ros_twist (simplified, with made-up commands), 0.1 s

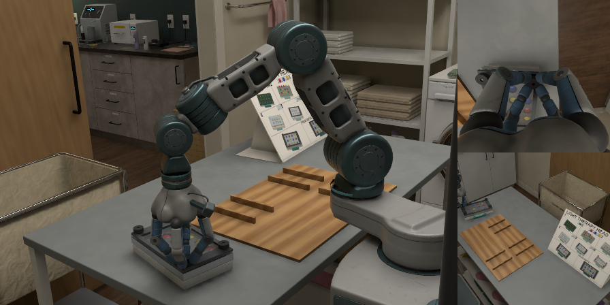R 457 248 73, 0 0 -100, 82 58 0, 18, tips 0 -19 157, 18 0 157, 0 18 157, -19 0 157. Base. Camera -276 959 634, 61 -73 -32, -78 -63 -5

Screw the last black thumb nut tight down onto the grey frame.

twist: {linear: {x: -0.005, y: 0.005, z: 0.009}, angular: {x: -0.04, y: -0.02, z: -2.17}}
gripper: {position: 0.003}
thumb: {thumb_x: 0.000, thumb_y: 0.000, thumb_z: 0.000}
index: {index_x: 0.000, index_y: 0.000, index_z: 0.000}
middle: {middle_x: 0.000, middle_y: 0.000, middle_z: 0.000}
ring: {ring_x: 0.000, ring_y: 0.000, ring_z: 0.000}
cmd_vel: {linear: {x: 0.000, y: 0.000}, angular: {z: 0.00}}
